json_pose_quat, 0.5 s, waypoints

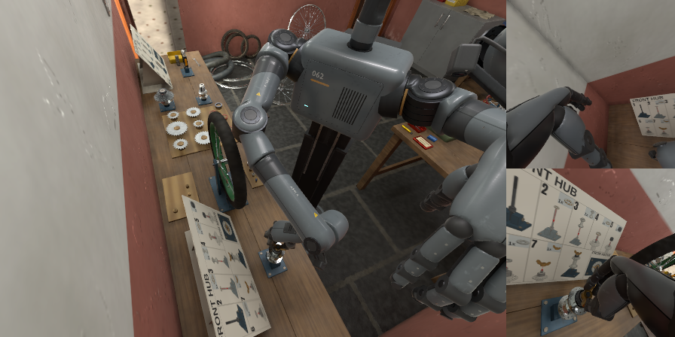R 482 65 167, 1 0 -100, 26 -97 0, 12, tips 14 33 123, 25 61 125, 6 61 121, -14 42 57. L 559 231 642, 0 0 -100, -100 0 0, 96, tips 17 13 122, 29 -106 123, 6 -107 125, -18 -107 121. Base. Camera 757 111 892, -53 -32 -79, -56 83 5
{"right": {"position": [0.482, 0.065, 0.167], "rotation": [0.001, 0.991, 0.131, 0.004], "gripper": 0.012, "thumb": [0.014, 0.033, 0.123], "index": [0.025, 0.061, 0.125], "middle": [0.006, 0.061, 0.121], "ring": [-0.014, 0.042, 0.057]}, "left": {"position": [0.559, 0.231, 0.642], "rotation": [0.000, -0.707, 0.707, 0.000], "gripper": 0.096, "thumb": [0.017, 0.013, 0.122], "index": [0.029, -0.106, 0.123], "middle": [0.006, -0.107, 0.125], "ring": [-0.018, -0.107, 0.121]}, "base": [0.000, 0.000, 0.000]}

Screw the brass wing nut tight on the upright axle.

{"right": {"position": [0.485, 0.066, 0.167], "rotation": [0.000, 0.997, -0.083, 0.002], "gripper": 0.000, "thumb": [0.027, 0.051, 0.116], "index": [0.024, 0.046, 0.120], "ring": [-0.013, 0.042, 0.057]}, "left": {"position": [0.561, 0.232, 0.641]}}
